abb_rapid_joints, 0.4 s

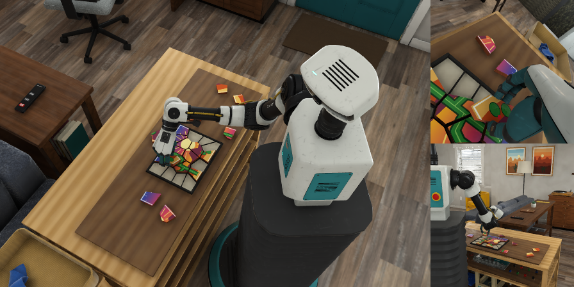R joints 11 24 87 64 -83 -69, 434 -267 81, 3 9 -100, 37 93 9, 33, tips 15 18 125, 24 65 125, 6 67 125, -10 43 56, -22 42 51. Torso joints 449. Base. Camera 299 522 1428, -3 -54 -84, -100 4 2
MoveAbsJ [10.7,24.3,87.1,63.6,-82.8,-69.2], vmax, fine, tool0;
g_MoveTo 33.1;
Set_thumb [15.3,18.3,124.6];
Set_index [23.7,65.5,125.5];
Set_middle [5.9,67.4,125.2];
Set_ring [-10.3,42.5,55.7];
Set_little [-21.9,42.0,50.8];
Set_torso [449.5];
Set_base [0.0,0.0,0.0];

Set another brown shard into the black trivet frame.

MoveAbsJ [-2.7,40.5,92.9,85.2,-82.9,-81.6], vmax, fine, tool0;
g_MoveTo 18.4;
Set_thumb [15.8,32.2,122.3];
Set_index [22.8,59.5,124.1];
Set_middle [5.6,60.8,122.7];
Set_ring [-10.2,42.4,55.7];
Set_little [-21.5,42.0,50.6];
Set_base [0.0,-0.1,0.0];
